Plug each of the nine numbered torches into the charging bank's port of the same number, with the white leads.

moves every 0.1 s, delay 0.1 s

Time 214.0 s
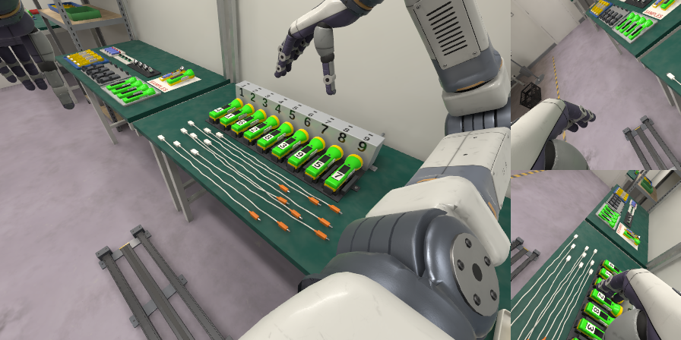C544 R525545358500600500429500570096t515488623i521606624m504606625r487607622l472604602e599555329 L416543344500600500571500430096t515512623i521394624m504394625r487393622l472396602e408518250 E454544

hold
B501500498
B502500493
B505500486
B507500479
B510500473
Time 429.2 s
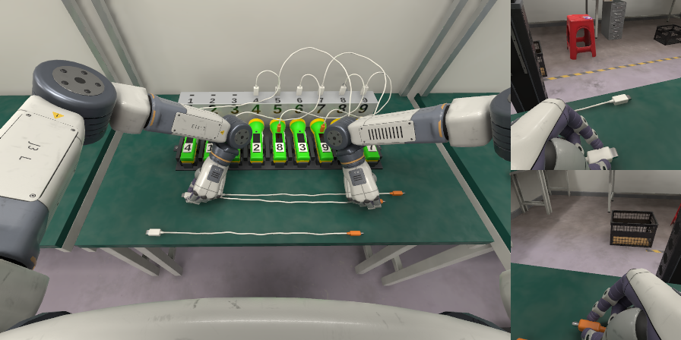C555 R586643322559581495488502401000t515535624i517557626m506544567r490540560l479540554e602555307 L456641328441581504502496600004t515466624i516439625m506456568r490460559l479460554e431556320 E500555

R497459505509509509500l500501498e525472482 L506455513511488488500m500500497
R496461508510510510500m500501498r499501498e523472481 L507459517512488488500r499499498l500499499
R495465509510510510500 L508462518511488488500
R494468510510509509500 L508464518511488488500m500499499
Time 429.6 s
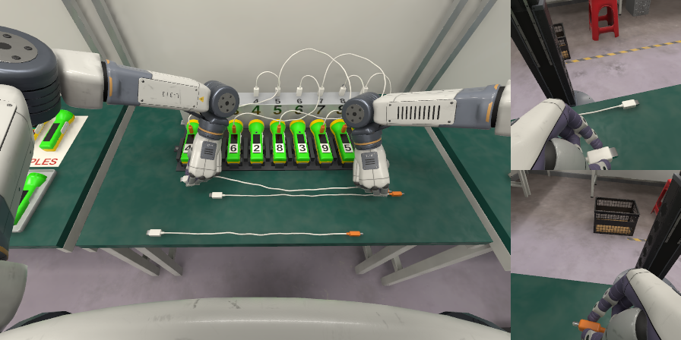C555 R585629325549587499477512403001t515535624i516557625m506544564r490541557l478541552e611545300 L458624333453588509486483598004t515466624i515439625m506456564r490459557l479459552e420543317 E500555

R494468511510510509500 L509462519511488488500
R493469510510510510500 L509464519511488488500
R494469510510510510500 L509465519511488488500
R493469510511509510500 L509468519512488488500
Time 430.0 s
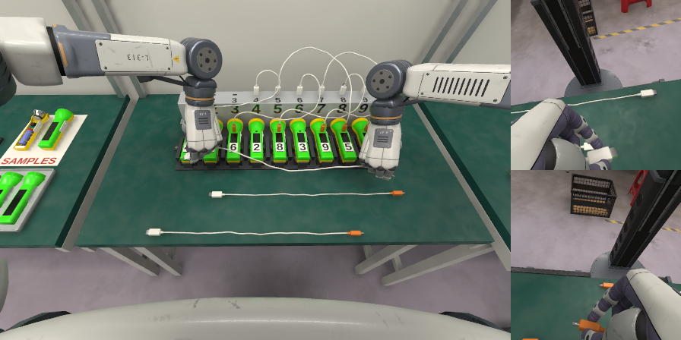C555 R582617328539592505464520409002t515535624i516557625m506545564r490542556l478542551e618539293 L461611339464592514470474592005t515466624i515439625m506455563r490458556l478459551e411535313 E500555

R493471511511510509500e513490483 L509472520512488488500
R493474511510510509500e511492485 L510476521512488488500
R493477513510510510500e509493487 L511479522511488487500
R493481515510509510500 L511483522511488488500
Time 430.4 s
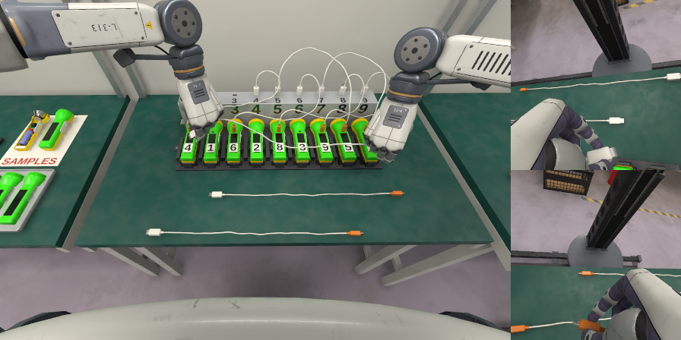C555 R579604333527595515448528419002t515535624i516557625m506545564r490542556l478542551e623536287 L466598348478594526448466579005t515466624i515439625m507455563r490458556l478459551e405531309 E500555

R492484517511509510500 L512487524512488488500
R491489518510509510500 L513492524512489488500i501509498r500499500
R490492520511510510500 L514495525512488487500i501508498
R491496522511510510500 L513498526512488487500t502491498i502510497
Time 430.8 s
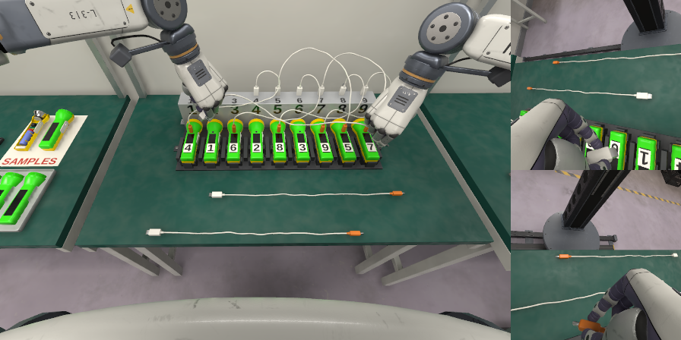C555 R575598340517595526435530431002t515535624i516557625m506545564r490542556l478542551e626535282 L471593358488592537431466564005t515466624i515439625m507455563r490458556l478459551e401530307 E500555

R490499523511510510500 L514501526512488488500t502489497i502511496
R490503525510509510500 L514502526512488488500t502487496i502513495
R489506526511509510500 L514503528512488488500t501485495i502514495
R489510527511509510500t502511497i501491497m500500499r500501500e500506501 L513504530512488487500t501483494i502515494r500499499e499507501
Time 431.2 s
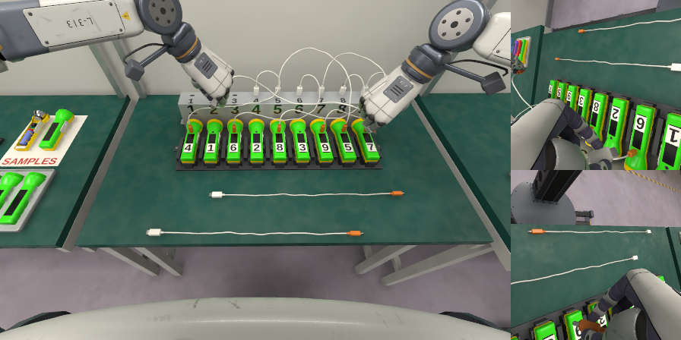C555 R571597349509592537422530445002t515535624i516557625m506545564r490542556l478542551e627538281 L477592368496587550417470546004t516467624i516440625m507455563r490457557l478459551e400533306 E500555

R489511528511510510500t502510497 L512507534512489487500i503516494
R489511528511510510500t502512497i502490497 L511510539512489488500t502483494
R488511528511509510500t502513496i502488496 L509513545512488488500
R488512528511509510500t502515495i503486495r500501499 L507516550512488488500
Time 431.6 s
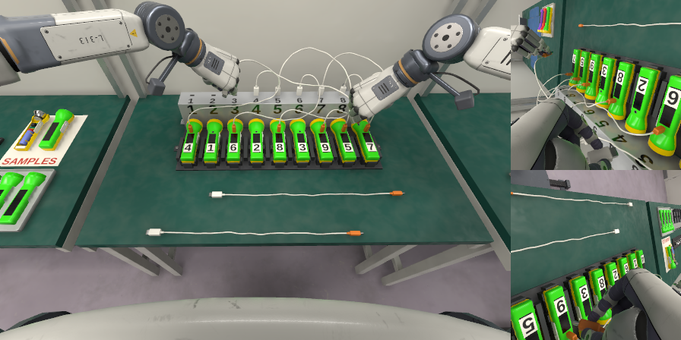C555 R567601361503587549412526460001t516535624i516557626m506545563r490542556l478542551e627540282 L482594382501578562406479528004t516466624i516440625m507455563r490457556l478459551e401537308 E500555

R486513527511509510500t502516494i503483493 L505520550511489488500
R482514525511510510500t502517493i503481492 L503523548511490489500
R476515521511510510500e494509509 L502527539509491491500
R470517517511510509500i502482493 L501531527508493493500
